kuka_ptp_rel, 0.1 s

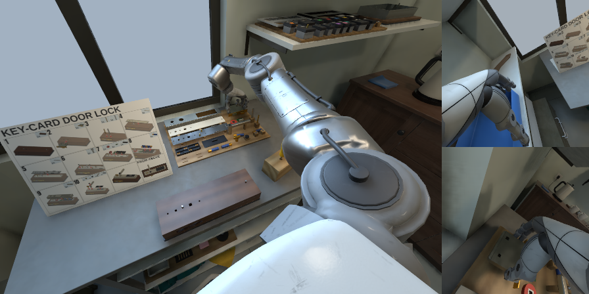R joints 76 54 -105 28 -95 76 -80, 701 -625 40, 0 0 -100, -26 -97 0, 74, tips 11 7 134, 26 97 135, 7 98 135, -11 47 60. L joints -16 86 59 129 95 -95 32, 406 513 387, 0 0 -100, -100 0 0, 104, tips 9 10 133, 25 -112 135, 7 -113 135, -11 -113 131. Torso joints 641. Base. Head -39 46. Camera 119 -51 581, 54 -44 -72, -63 -78 0

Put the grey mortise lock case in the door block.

R: PTP_REL {A1 2.32, A2 3.13, A3 -0.59, A4 6.04, A5 -0.75, A6 1.50, A7 2.45}
R: GRIP(59.6)
R: SET_thumb({thumb_x -1.0, thumb_y -1.9, thumb_z 0.9})
